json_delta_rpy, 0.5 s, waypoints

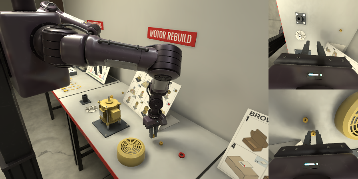R 447 -305 38, 1 0 -100, -95 31 -1, 16. L 476 241 241, 0 0 -100, 100 -10 0, 26. Base. Camera -110 -711 635, 64 64 -43, 71 -70 2

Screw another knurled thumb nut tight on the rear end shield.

{"right": {"position": {"x": -46.0, "y": 80.8, "z": 95.2}, "rotation": {"roll": -0.2, "pitch": 0.3, "yaw": 32.5}, "grip": 0.00}, "left": {"position": {"x": -0.7, "y": 0.3, "z": 0.2}, "rotation": {"roll": -0.1, "pitch": 0.0, "yaw": 0.0}}, "base": {"forward": -0.2, "left": 0.1, "turn_left": 0.0}}
